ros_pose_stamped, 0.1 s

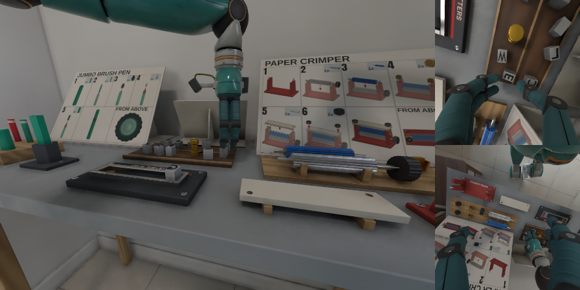R 321 -187 1123, 0 0 -100, 0 100 0, 126, tips 0 -75 146, 12 74 147, -12 74 147. L 512 -77 853, 0 0 -100, 99 -10 0, 28, tips 0 23 145, 12 -22 147, -12 -22 147. Base. Camera 184 -12 926, 96 -12 -26, -13 -99 0
right_pose: {position: {x: 0.3215, y: -0.1869, z: 1.1231}, orientation: {x: 0.000, y: 1.000, z: 0.000, w: 0.001}}
right_gripper: {position: 0.1261}
right_thumb: {thumb_x: 0.0000, thumb_y: -0.0749, thumb_z: 0.1456}
right_index: {index_x: 0.0115, index_y: 0.0736, index_z: 0.1467}
right_middle: {middle_x: -0.0115, middle_y: 0.0736, middle_z: 0.1467}
left_pose: {position: {x: 0.5120, y: -0.0771, z: 0.8527}, orientation: {x: 0.743, y: 0.669, z: 0.001, w: 0.001}}
left_gripper: {position: 0.0280}
left_thumb: {thumb_x: 0.0000, thumb_y: 0.0232, thumb_z: 0.1450}
left_index: {index_x: 0.0115, index_y: -0.0215, index_z: 0.1468}
left_middle: {middle_x: -0.0115, middle_y: -0.0223, middle_z: 0.1468}
base: {forward: 0.0000, left: 0.0000, turn_left: 0.000}

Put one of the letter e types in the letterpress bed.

left_pose: {position: {x: 0.5121, y: -0.0761, z: 0.8477}, orientation: {x: 0.740, y: 0.672, z: -0.002, w: -0.003}}
left_gripper: {position: 0.0279}
left_thumb: {thumb_x: 0.0000, thumb_y: 0.0233, thumb_z: 0.1450}
left_index: {index_x: 0.0115, index_y: -0.0215, index_z: 0.1467}
left_middle: {middle_x: -0.0115, middle_y: -0.0216, middle_z: 0.1466}
base: {forward: 0.0000, left: 0.0001, turn_left: 0.000}
